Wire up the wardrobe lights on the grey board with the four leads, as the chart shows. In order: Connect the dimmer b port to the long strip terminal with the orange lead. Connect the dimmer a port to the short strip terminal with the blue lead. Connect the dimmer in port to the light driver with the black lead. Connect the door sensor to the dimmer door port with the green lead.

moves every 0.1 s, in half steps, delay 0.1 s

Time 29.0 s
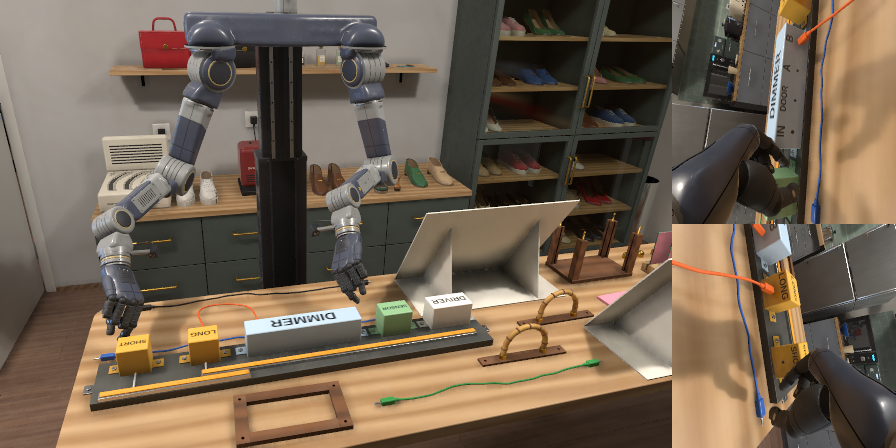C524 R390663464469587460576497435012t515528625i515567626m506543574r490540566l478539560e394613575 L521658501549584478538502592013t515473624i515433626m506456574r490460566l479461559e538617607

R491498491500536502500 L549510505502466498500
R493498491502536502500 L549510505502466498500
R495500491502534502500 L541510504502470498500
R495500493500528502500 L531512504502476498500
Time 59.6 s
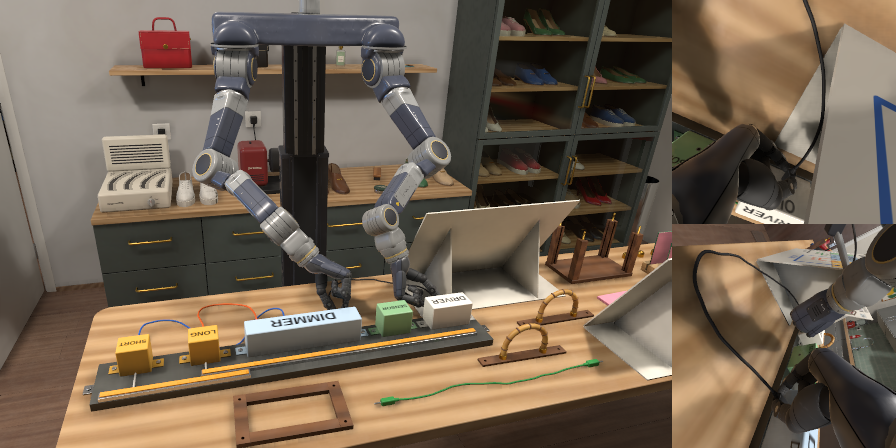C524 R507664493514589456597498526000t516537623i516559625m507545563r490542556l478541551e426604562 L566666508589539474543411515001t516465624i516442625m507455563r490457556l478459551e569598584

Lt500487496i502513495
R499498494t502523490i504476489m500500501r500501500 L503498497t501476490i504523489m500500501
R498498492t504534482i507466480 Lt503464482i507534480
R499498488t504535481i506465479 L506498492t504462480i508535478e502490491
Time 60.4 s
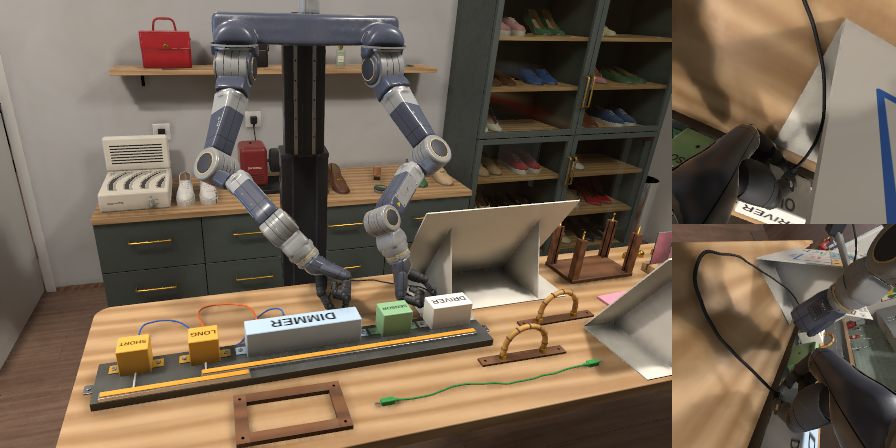C524 R507665491514589456596497526000t516538623i517558625m507545563r490543556l478541551e427603560 L567666507589539475543411515000t516463624i516443625m507455563r490457556l478459551e569597583

R500502467 L518496473
R498502467 L517498475498500499500
Lt504463479i508536478
hold
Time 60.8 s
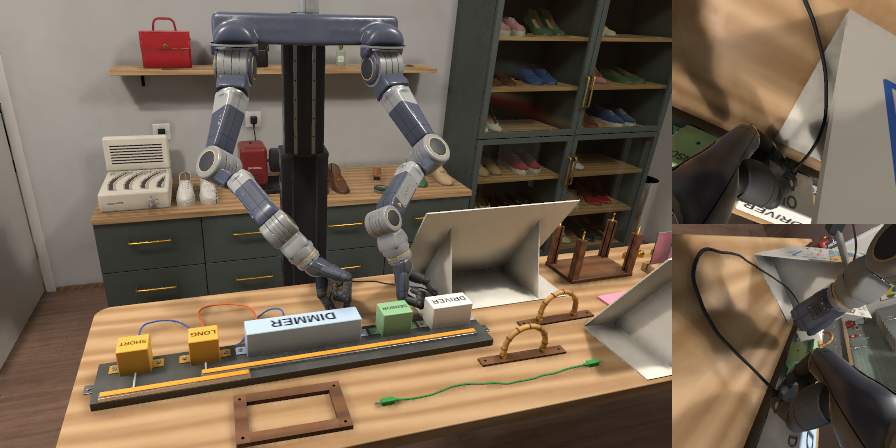C524 R508665490515589456597497526000t519539623i517559625m507545563r490543556l478541551e429602559 L568666506589539474543411515000t517463624i516443625m507455563r490457556l478459551e568596582

hold
R497500488498502500500t500518493i503480492 L509500494t500480492i503520491
R497500503500500500500t499500500i500499500 L501502506500500500500t499500500i500501500
R497500505t500499500i500501500 L500502508t499502500i498499500
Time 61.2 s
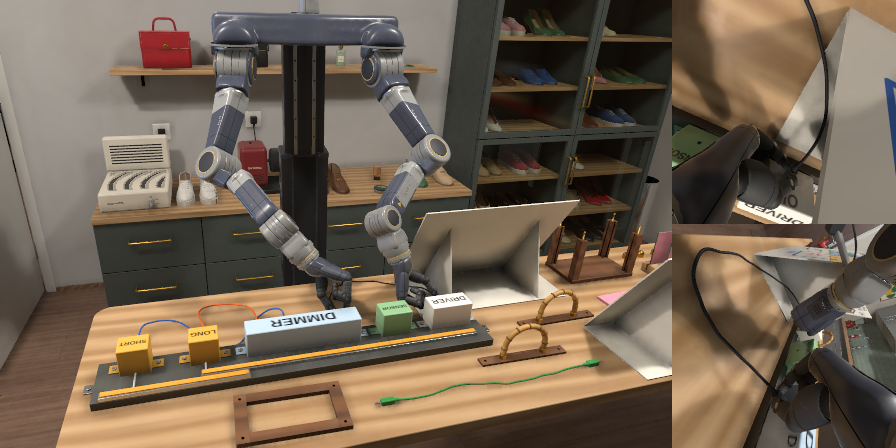C524 R508664490515588456596497526000t519539623i517560625m507545563r490543556l478541551e428602559 L567666506589538473543411516000t519463624i520442625m507455563r490457556l478459551e569597582

R497500505t500498500i499502500 L500502510502498500500t499502500i496498500
Rt500497500i500502500 Lt500502500i499496500
R498496507t499492500i499504499m500499503r500499502l500499501 L496496507t499506500i499494500m500500502r500501502l500501501
R496490509t498492501i499505500m500499507r500500504l500499504 L487492505t498507500m500503504r500502504l500501504
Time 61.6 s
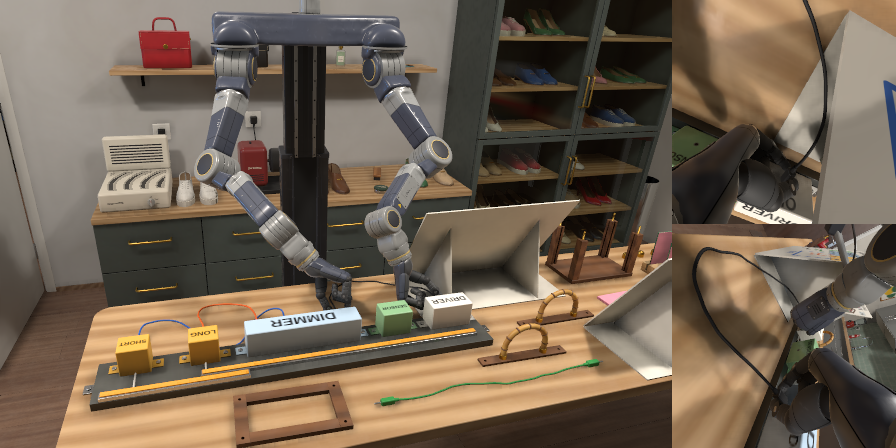C524 R507665490515589456596497526004t519535623i517564626m507545563r490543556l478541551e427603560 L568666507589539475543411515005t517467624i516439625m507455563r490457556l478459551e569597583

R497480511t498494501i499502500m500498507r500500504l500499503e485498499 L476488502t498504500m500501507r500501503l500501503
R494462518t498497501m500500506r500499503l501499505 L459480500m500500504r500501506l501501505
R488448526500502500500m500500505r500497504l501499504 L448474498i499499500m500500503l501501504
R470456522500510500500t499499500m500500502r500498504l501499504 L447474501m499500502r500501505l501501504
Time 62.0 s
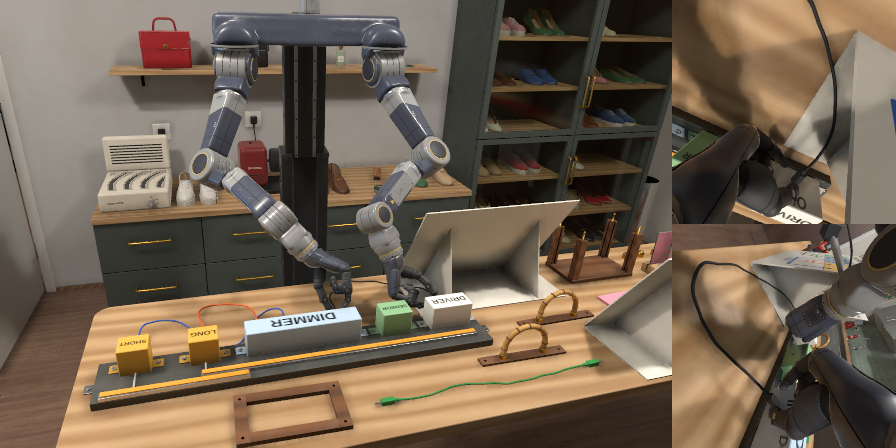C524 R506659493514588456597497526012t516528624i516567625m507543571r490542561l478540556e423603561 L561663507589539475543411515012t515473624i515434625m507457569r490459562l479461557e568597582

R450470512500520500500m500500502r500499503l500500502 L451474500498498500500r500500502l500500502
R435482506502526501500r500500502 L452466491498490507500m500500502r500500501
R426490502502530501500 L450458481495480514500m500500502
R423494498500532500500r500500501 L444454473494472516500m500500502
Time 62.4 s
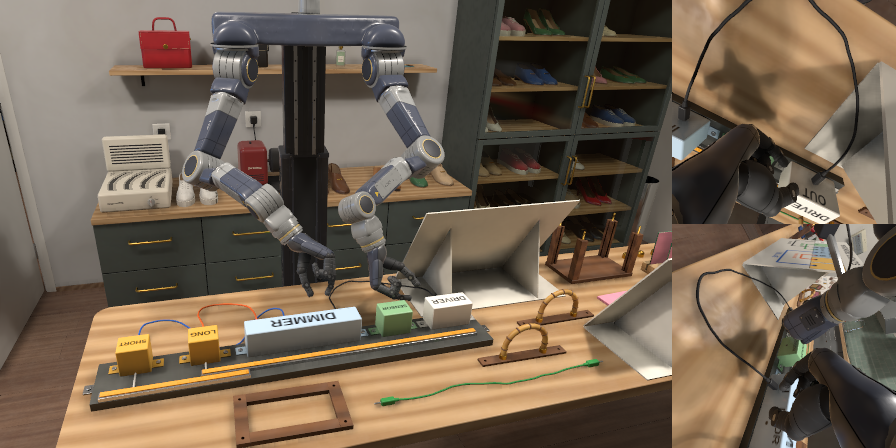C524 R494653495507589455599497510012t516527624i516566625m507543574r490540565l478539559e416607570 L550656505588542479545413519012t515473624i515434625m506457571r490460566l478461559e563596577

R421494499500532500500 L435452471492468516500m500500502e453466450
R418494500500530502500 L431452470490468517500m500499502
R416494500500530502500e492514549 L430456468490470517500
R416494500500532502500 L428458468488470517500
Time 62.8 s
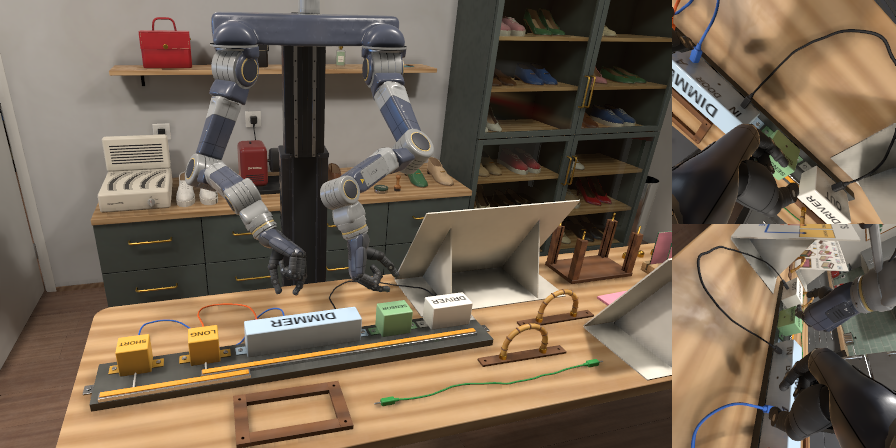C524 R476652494496589454599497486013t516527624i516566625m507543574r490540566l478539559e413613583 L535647499585552497550421536012t515473624i515433625m507457574r490460566l478461559e553589567

R416494500500530502500 L428458466486470518500
R426494500500524502500 L426460467485470516500
R442496500500518502500 L426462469487470514500
R469498501500510502500 L436470473488476511500
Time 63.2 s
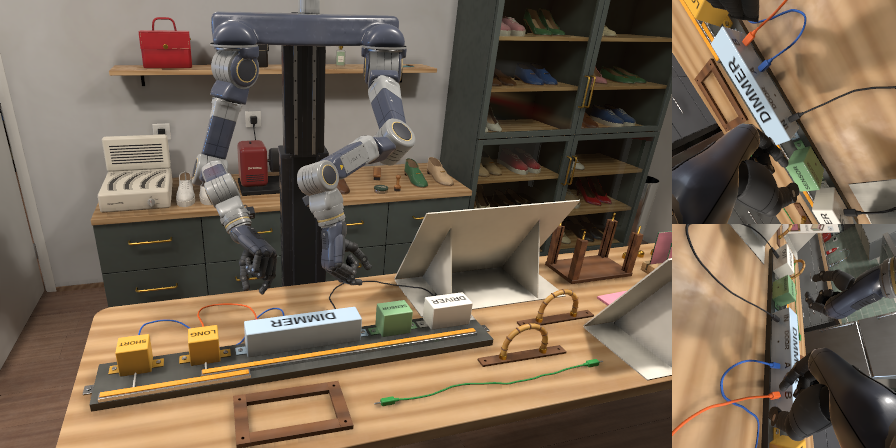C524 R458651494486589456594498466013t516527624i516566625m507543574r490540566l478539559e414615593 L518638491577562510548431554012t515473624i515433625m506457574r490460566l478461559e540581560

L452480479490482509500
L475490490
L494496499497498503500
hold
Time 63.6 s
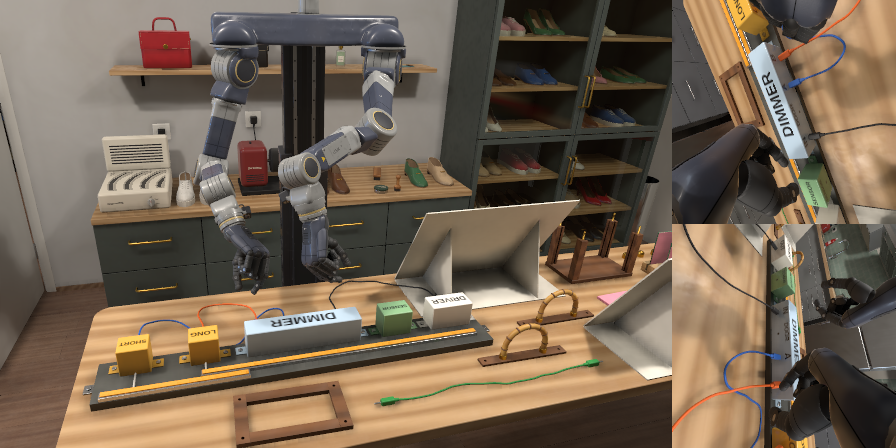C524 R455651494485589457593498463013t516527624i516566625m507543574r490540566l478539559e414616595 L508635487573567516545437563012t515473624i515433625m506457574r490460566l478461559e528574557

L505500503500500500500
R500498502
hold
hold
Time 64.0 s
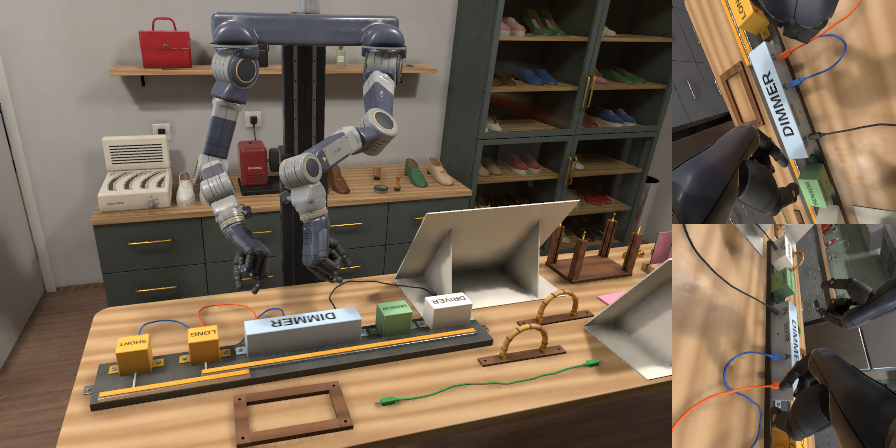C524 R455651494484589457593499463013t516527624i516566625m507543574r490540566l478539559e414616595 L509635487572567516545437564012t515473624i515433625m506457574r490460566l478461559e528574557

hold
R503498503 L505498505
R505498503
hold
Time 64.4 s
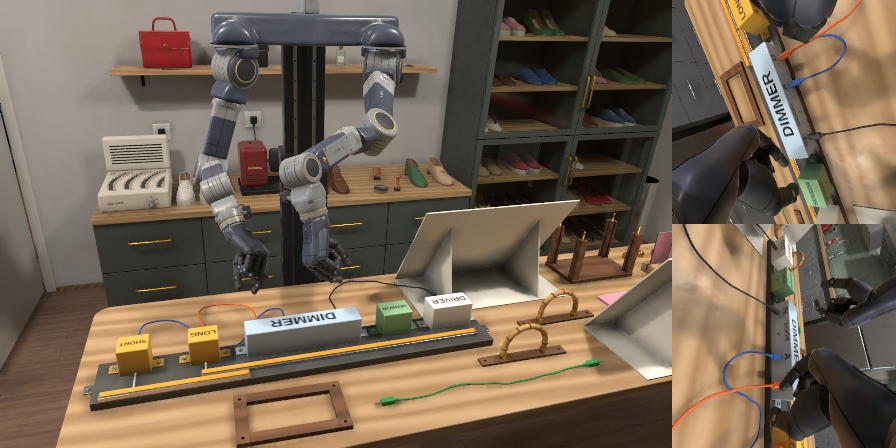C524 R455651494485589457593499463013t516527624i516566625m507543574r490540566l478539559e414616595 L509635487572567515545437564012t515473624i515433625m506457574r490460566l478461559e528575557

hold
hold
R500494502 L503494503
R500482502e495482497 L503482503e500480498
R500466502e497464497 L503466503e498462499
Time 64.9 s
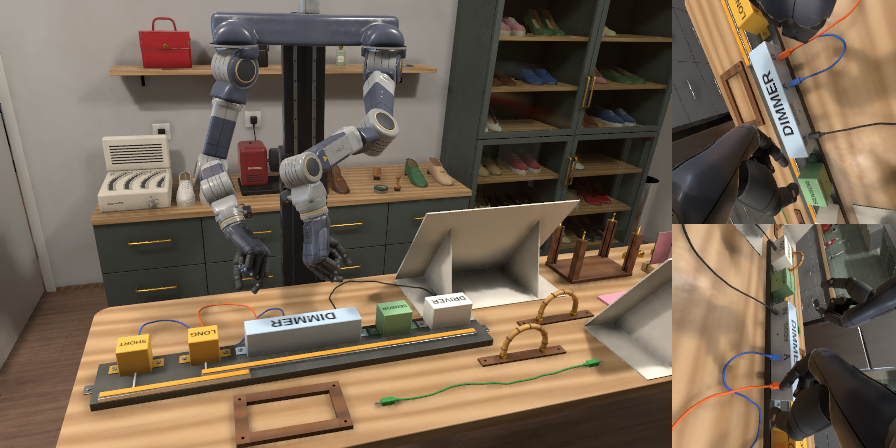C524 R456650494485589457593499463013t516527624i516566625m507543574r490540566l478539559e414616594 L509634487572567516545437563012t515473624i515433625m506457574r490460566l478461559e529575557

R501454504e497456497 L501454504e498454499
R503448505e497458495 L501448506e500454498
R503452503e497458495 L503452503e500456498
R500458502e497458497 L502458501e496458499
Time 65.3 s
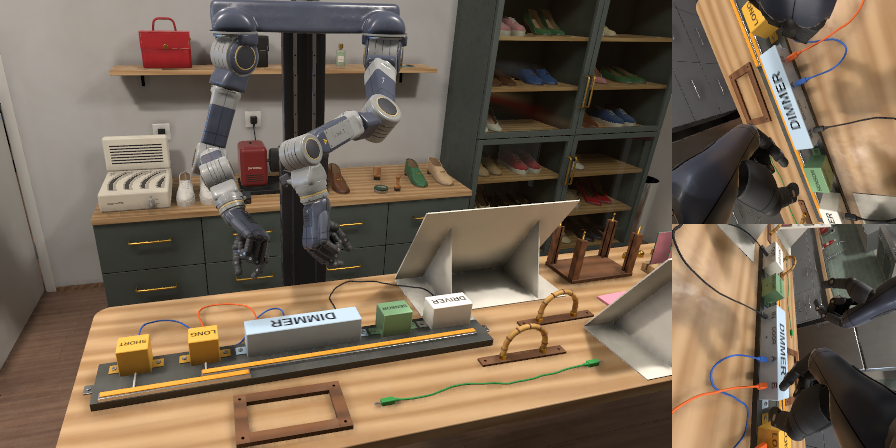C524 R456639494485589457593498463013t516527624i516566625m507543574r490540566l478539559e414608594 L509624487572567515545437564012t515473624i515433625m506457574r490460566l478461559e529566557

R500460502e497458497 L503460503e496458499
R500458502e497458497 L501458504e496458499
R502462501e500460498 L501462504e496458499
R503474503e500464500 L501474504e492464502
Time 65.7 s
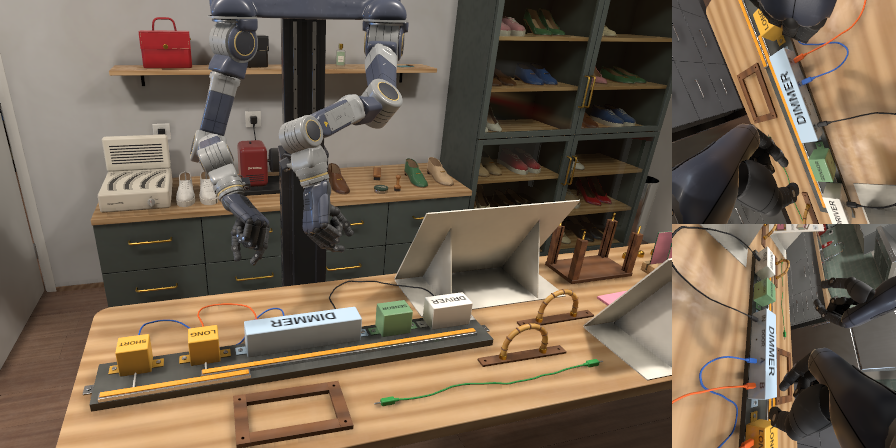C524 R456630493485589457593499463013t516527624i516566625m507543574r490540566l478539559e414598594 L509615487572567516545437564012t515473624i515433625m506457574r490460566l478461559e529557557

Re500480500 Le492480502
hold
hold
hold
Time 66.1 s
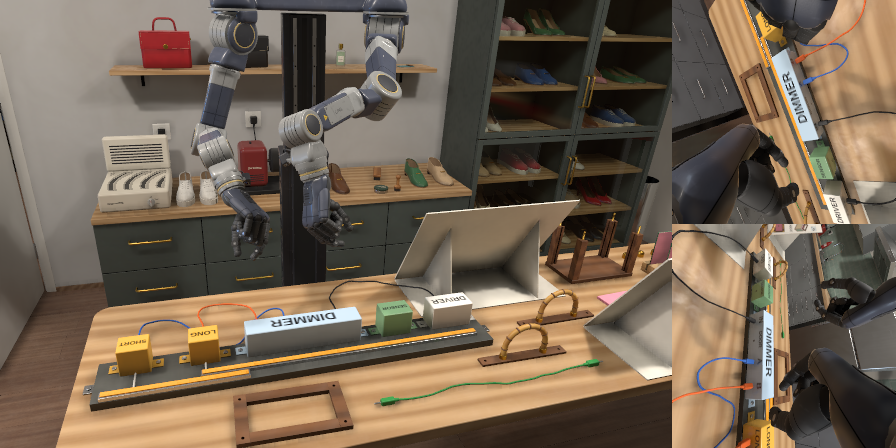C524 R456629494485589457593499463013t516527624i516566625m507543574r490540566l478539559e414594595 L509613487572567516545437564012t515473624i515433625m506457574r490460566l478461559e529552557

R500496502
B501501500
B504505501
B510512502
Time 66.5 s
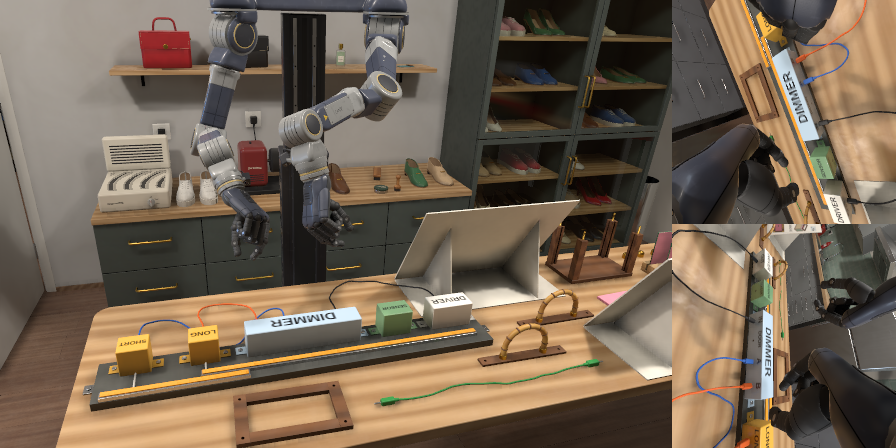C524 R456628493485589457593498463013t516527624i516566625m507543574r490540566l478539559e414594594 L509613487573567515545437564012t515473624i515433625m506457574r490460566l478461559e529552557

B517519502
B523526503
B528533505
B532539506
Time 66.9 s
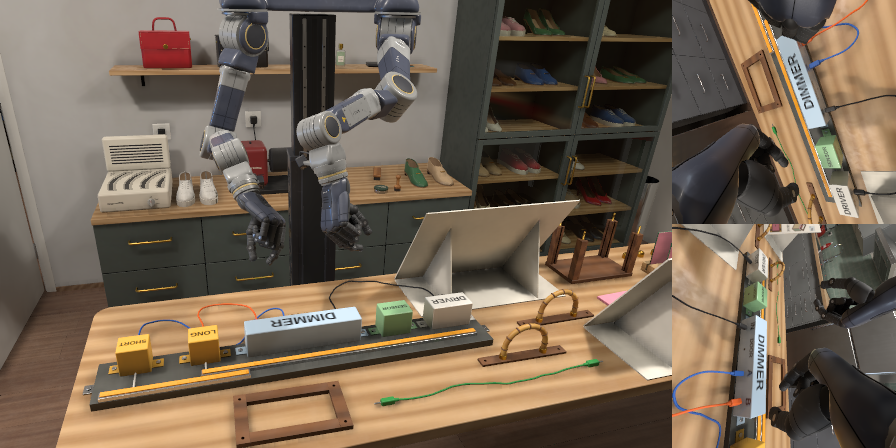C524 R468629487485589457593498464013t516527624i516566625m507543574r490540566l478539559e423594588 L521613481572567516544437564012t515473624i515433625m506457574r490460566l478461559e538552552

B536543506
B540546506
B542548506
B543550506
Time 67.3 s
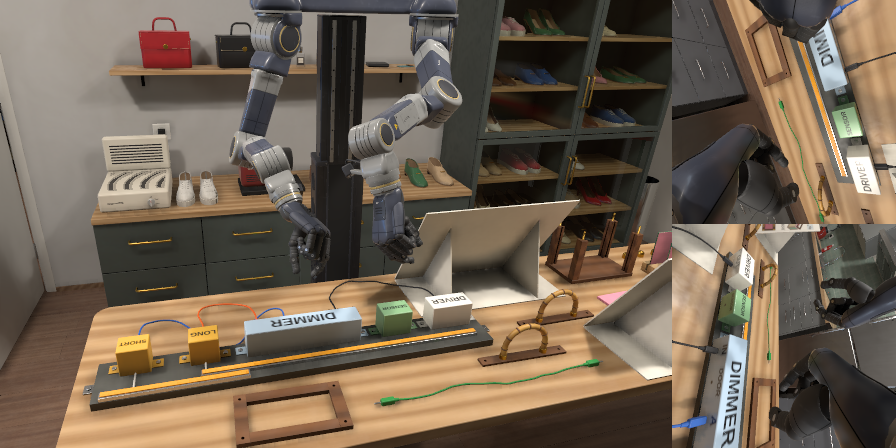C524 R493628474486589457594498466013t516527624i516566625m507543574r490540566l478539559e446594575 L547613469572567517543437565012t515473624i515433625m506457574r490460566l478461559e561552541

B544551507
B543551507
B541549507
B539546506
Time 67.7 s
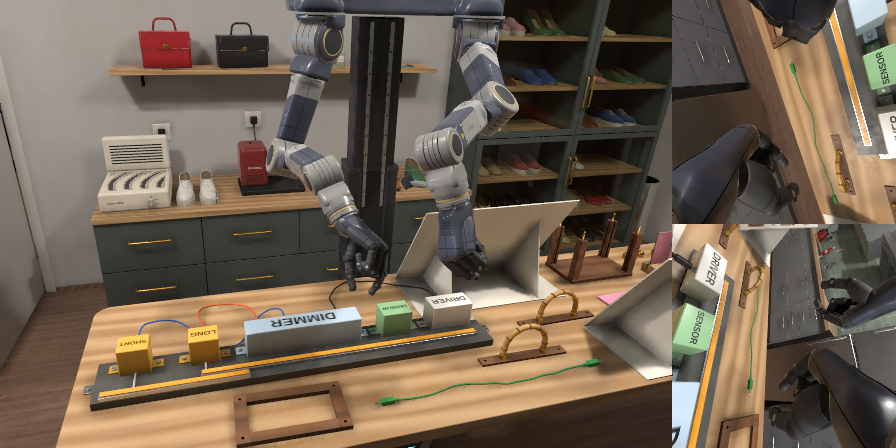C524 R522629459487589456595499468013t516527624i516566625m507543574r490540566l478539559e472594560 L576613455572567519542437566012t515473624i515433625m506457574r490460566l478461559e589552528

B536542506
B532537505
B527531504
B522525503
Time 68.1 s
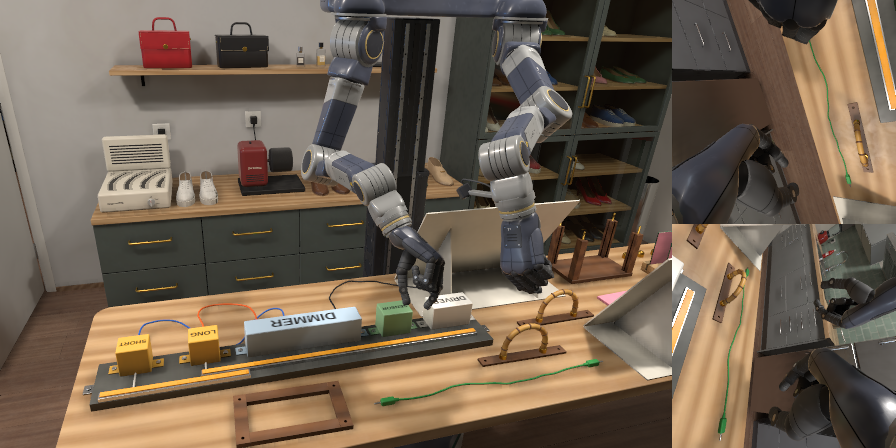C524 R546629448487589456595499470013t516527624i516566625m507543574r490540566l478539559e496594547 L600613445571567520541437566012t515473624i515433625m506457574r490460566l478461559e612553517

B516518503
B509511502
hold
hold
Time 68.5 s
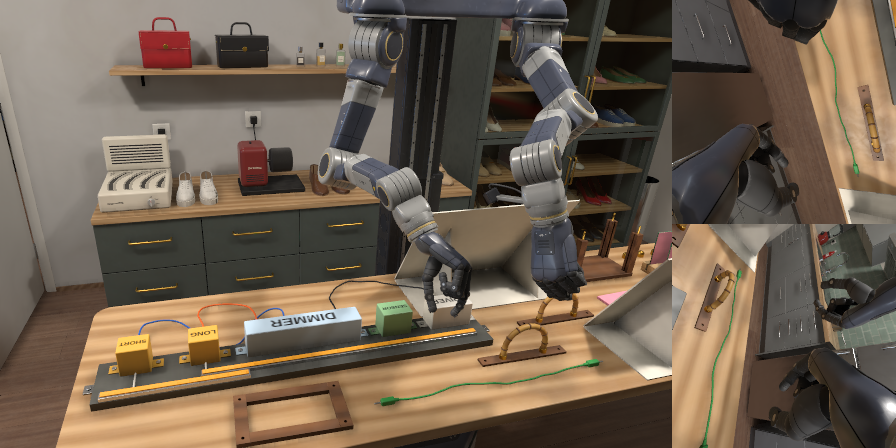C524 R556629443487589456595499470013t516527624i516566625m507543574r490540566l478539559e506594542 L609613441571567521540437567012t515473624i515433625m506457574r490460566l478461559e623553512

hold
hold
hold
hold
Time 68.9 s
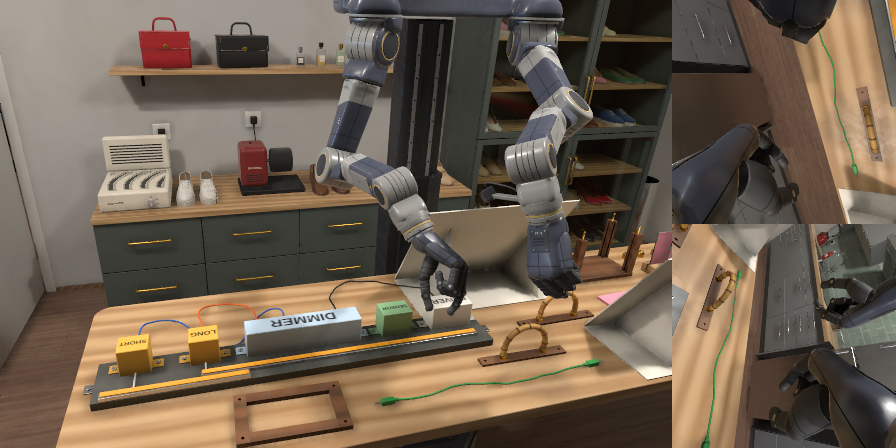C524 R554628444488589456595498470013t516527624i516566625m507543574r490540566l478539559e506594542 L608613442571567521540437567012t515473624i515433625m506457574r490460566l478461559e623552513

hold
hold
hold
hold
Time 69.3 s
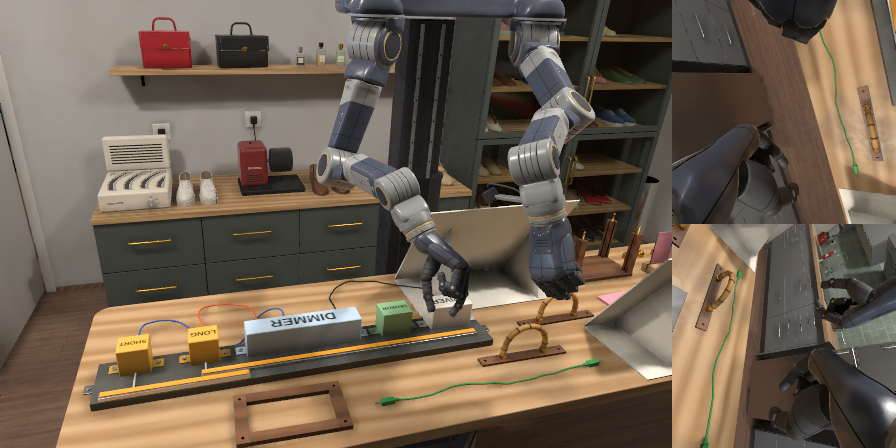C524 R555629444488589456595499470013t516527624i516566625m507543574r490540566l478539559e506594541 L609613441571567521540437567012t515473624i515433625m506457574r490460566l478461559e623552512

R494504499500508500500 L514506510496494503500
R489510496500514500500 L527514518491486506500
R485518493500522500500 L539526524487478508500
R480524491500528502500 L543534527485472509500
